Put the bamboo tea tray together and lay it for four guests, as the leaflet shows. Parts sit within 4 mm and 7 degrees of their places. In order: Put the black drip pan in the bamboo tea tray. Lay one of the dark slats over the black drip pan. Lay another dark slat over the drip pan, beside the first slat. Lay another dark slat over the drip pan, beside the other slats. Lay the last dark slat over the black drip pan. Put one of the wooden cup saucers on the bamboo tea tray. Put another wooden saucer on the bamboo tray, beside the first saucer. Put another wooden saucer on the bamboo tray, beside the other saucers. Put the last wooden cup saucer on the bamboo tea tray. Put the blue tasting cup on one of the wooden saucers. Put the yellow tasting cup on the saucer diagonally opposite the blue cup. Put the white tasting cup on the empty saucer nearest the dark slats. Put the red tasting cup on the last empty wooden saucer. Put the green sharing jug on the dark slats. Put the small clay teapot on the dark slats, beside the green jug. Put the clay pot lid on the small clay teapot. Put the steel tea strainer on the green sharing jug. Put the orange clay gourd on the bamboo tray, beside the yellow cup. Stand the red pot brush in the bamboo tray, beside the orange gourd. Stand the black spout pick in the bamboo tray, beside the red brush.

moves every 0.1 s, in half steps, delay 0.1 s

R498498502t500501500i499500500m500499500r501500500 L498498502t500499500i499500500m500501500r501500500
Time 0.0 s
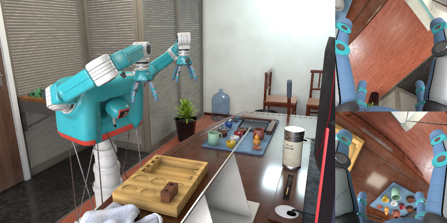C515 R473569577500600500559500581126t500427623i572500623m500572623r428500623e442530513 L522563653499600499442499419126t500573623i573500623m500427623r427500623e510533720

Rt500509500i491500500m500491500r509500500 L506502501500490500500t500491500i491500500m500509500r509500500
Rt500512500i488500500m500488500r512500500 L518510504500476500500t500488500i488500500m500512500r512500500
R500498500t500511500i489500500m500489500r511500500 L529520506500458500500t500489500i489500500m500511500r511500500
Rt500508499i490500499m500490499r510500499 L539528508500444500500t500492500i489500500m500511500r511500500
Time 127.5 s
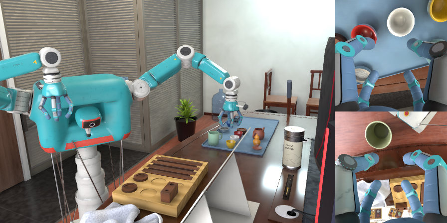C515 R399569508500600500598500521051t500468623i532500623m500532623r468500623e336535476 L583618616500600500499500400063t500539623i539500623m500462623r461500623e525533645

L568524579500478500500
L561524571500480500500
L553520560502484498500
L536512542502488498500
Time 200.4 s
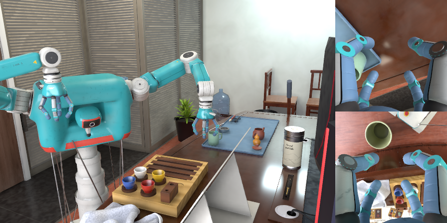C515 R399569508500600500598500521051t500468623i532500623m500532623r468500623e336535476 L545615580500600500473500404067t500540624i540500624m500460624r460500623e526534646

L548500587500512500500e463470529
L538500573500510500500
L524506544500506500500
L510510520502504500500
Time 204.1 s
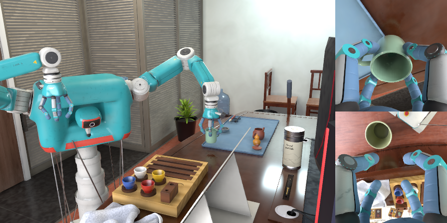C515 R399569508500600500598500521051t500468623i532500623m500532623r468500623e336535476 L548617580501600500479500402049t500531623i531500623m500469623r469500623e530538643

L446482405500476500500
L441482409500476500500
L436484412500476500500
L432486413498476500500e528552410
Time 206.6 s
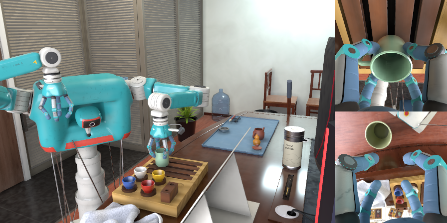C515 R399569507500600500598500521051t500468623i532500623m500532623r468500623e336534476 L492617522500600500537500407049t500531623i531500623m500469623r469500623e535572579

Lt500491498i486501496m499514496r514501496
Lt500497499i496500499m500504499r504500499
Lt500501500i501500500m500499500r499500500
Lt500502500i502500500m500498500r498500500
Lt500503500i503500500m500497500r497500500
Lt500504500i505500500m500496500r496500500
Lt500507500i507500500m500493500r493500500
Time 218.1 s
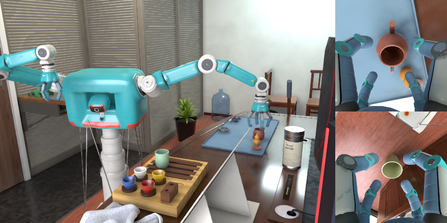C515 R361569591500600500589500455051t500468623i532500623m500532623r468500623e293535607 L617620613500600500600500496071t500542623i542500623m500458623r458500623e550540623

hold
L498510498500498500500
L499522496500498498500
L498534498
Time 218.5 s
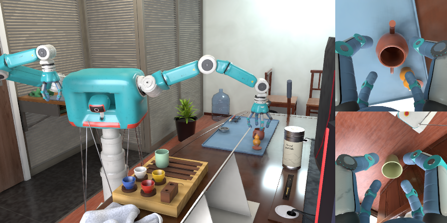C515 R361569591500600500589500455051t500468623i532500623m500532623r468500623e293535607 L617622612501600500600499497071t500542623i542500623m500458623r458500623e551541622

L498540500
L500534500
L502520500
L502508500
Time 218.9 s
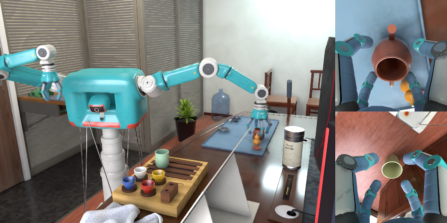C515 R361569591500600500589500455051t500468623i532500623m500532623r468500623e293535607 L617630612501600500600499497071t500542623i542500623m500458623r458500623e552545620

hold
hold
Lt500496500i496500500m500504500r504500500
Lt500488500i488500500m500512500r512500500
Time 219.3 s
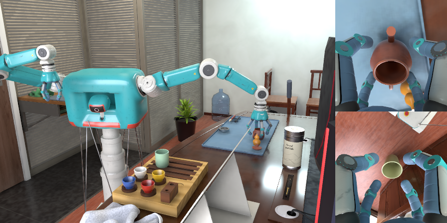C515 R361569591500600500589500455051t500468623i532500623m500532623r468500623e293535607 L617630612501600500600499497070t500541623i542500623m500458623r458500623e552545619

Lm500512500
Lt500499500i498500500m500502500r502500500
Lt500495499i492500498m500508498r508500498
Lt500489497i485500495m500516495r516500495
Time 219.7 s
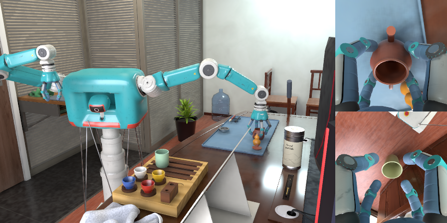C515 R361569591500600500589500455051t500468623i532500623m500532623r468500623e293535607 L617630612501600500600499497056t500535623i534500623m500465623r465500623e552545619

Lt500486495i480500493m500521493r521500493
hold
hold
Lt500488496
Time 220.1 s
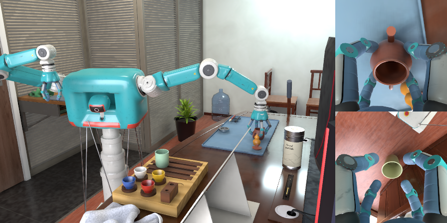C515 R361569591500600500589500455051t500468623i532500623m500532623r468500623e293535607 L617630612501600500600499497053t500533622i533500622m500467623r467500623e552545619

hold
hold
L500496500
hold
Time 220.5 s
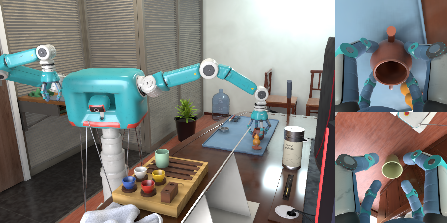C515 R361569591500600500589500455051t500468623i532500623m500532623r468500623e293535607 L617630612501600500600499497053t500533622i533500622m500467623r467500623e552545619

hold
hold
L499484504
L499468506
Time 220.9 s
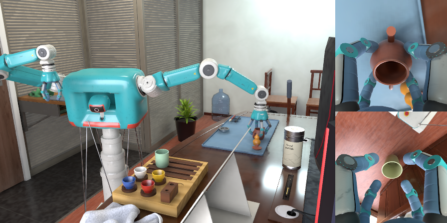C515 R362569591500600500589500455051t500468623i532500623m500532623r468500623e293535607 L617629612501600500600499497053t500533622i533500622m500467623r467500623e552544620

L497444505
L495426497500502502500
L480428476500516502500e482454517
L463442452500534502500e479450514
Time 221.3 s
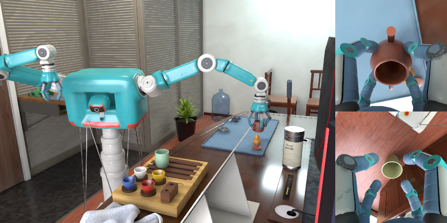C515 R362569591500600500589500455051t500468623i532500623m500532623r468500623e293535606 L615616610500600500600500492053t500533622i533500622m500467623r467500623e549536624

L448466434500548500500e481456514
L440484423500554500500
L435496420500556502500
L433498419500558502500
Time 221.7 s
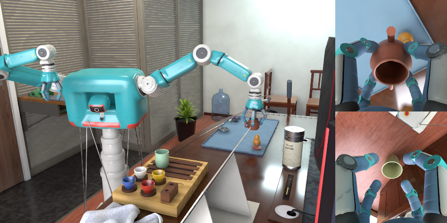C515 R361569591500600500589500455051t500468623i532500623m500532623r468500623e293535606 L602611594500600500589500455053t500533622i533500622m500467623r467500623e545528626

L432500421500558500500
L432500423498556500500
L430502423498556502500
L430502423500556502500
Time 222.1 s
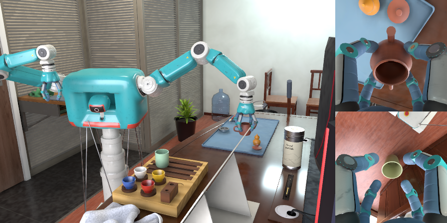C515 R361569591500600500589500455051t500468623i532500623m500532623r468500623e293535606 L586612577501600500561500421053t500533622i533500622m500467623r467500623e544526625

L428502424500556502500
L427504426498556502500
L427502426498556502500
L425502426500556500500
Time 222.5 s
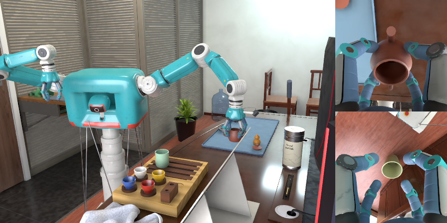C515 R361569591500600500589500455051t500468623i532500623m500532623r468500623e293535606 L570613560500600500522500402053t500533622i533500622m500467623r467500623e546530621

L425502428500556500500
L422504429500556502500
L422502431498556502500
L422502431498556500500
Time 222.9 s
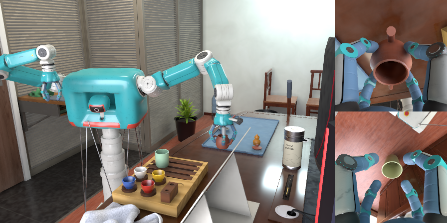C515 R361569591500600500589500455051t500468623i532500623m500532623r468500623e293535607 L553614544500600500479500402053t500533622i533500622m500467623r467500623e548540613

L420502433500556500500
L420502433500556500500
L420502433500558500500
L415502434500558500500e478558428
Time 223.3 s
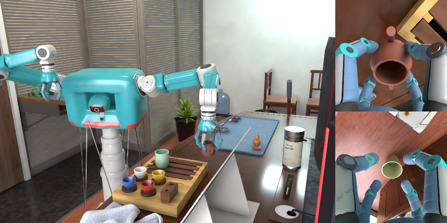C515 R361569591500600500589500455051t500468623i532500623m500532623r468500623e293535607 L536615529500600500440500420053t500533622i533500622m500467623r467500623e548555600

L415502438500558502500e470548429
L418502441498556500500e463540429
L427502447498550500500
L441502458500542500500
